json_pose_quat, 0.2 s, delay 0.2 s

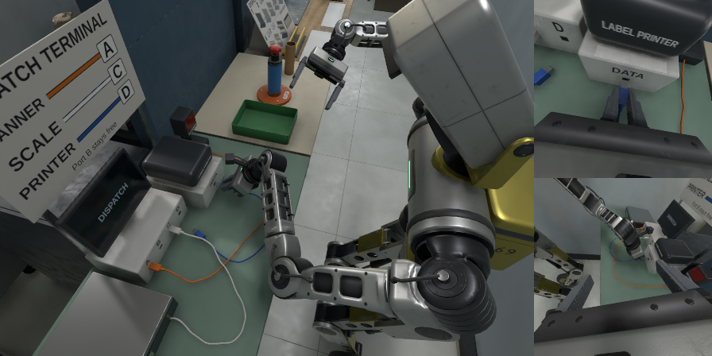R 361 -281 267, 22 84 -49, 91 0 42, 110. L 557 -54 52, 70 0 -71, 0 -100 0, 15. Base. Camera 279 437 778, 18 -60 -78, -96 -29 0
{"right": {"position": [0.361, -0.281, 0.267], "rotation": [0.200, -0.533, -0.678, -0.466], "gripper": 0.110}, "left": {"position": [0.557, -0.054, 0.052], "rotation": [0.001, -0.925, -0.001, -0.381], "gripper": 0.015}, "base": [0.000, 0.000, 0.000]}

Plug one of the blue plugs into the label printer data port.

{"right": {"position": [0.362, -0.281, 0.267]}, "left": {"position": [0.570, -0.054, 0.051], "gripper": 0.000}}
